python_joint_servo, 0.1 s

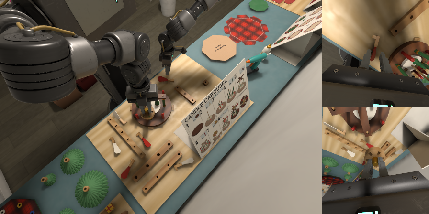R joints 111 11 -121 121 -70 -2 64, 463 -161 269, 17 -19 -97, 75 67 0, 17. L joints 77 26 -125 129 -48 -42 29, 326 145 84, 12 -21 -97, 47 -85 24, 26. Torso joints 824. Base. Camera 712 -303 877, -31 28 -91, 77 63 -7
right.servo_j([1.934, 0.189, -2.109, 2.104, -1.228, -0.034, 1.109])
right.gripper.move(0.017)
left.servo_j([1.342, 0.451, -2.185, 2.249, -0.845, -0.734, 0.499])
left.gripper.move(0.026)
torso.move(0.824)
base.move(0.000, 0.000, 0.000)

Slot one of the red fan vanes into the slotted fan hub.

right.servo_j([1.958, 0.061, -2.056, 2.163, -1.237, 0.024, 1.351])
right.gripper.move(0.000)
left.servo_j([1.344, 0.451, -2.185, 2.251, -0.846, -0.734, 0.502])
